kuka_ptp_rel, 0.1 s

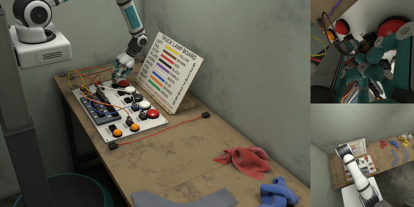R joints -12 65 92 17 56 84, 446 147 73, -55 14 -83, 1 -99 -17, 14, tips 0 -22 152, 25 -10 108, -4 -5 133, -6 16 144, 20 6 93. Torso joints 876. Base. Camera -132 -1307 894, 42 73 -54, 87 -49 1

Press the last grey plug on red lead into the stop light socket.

GRIP(0.2)
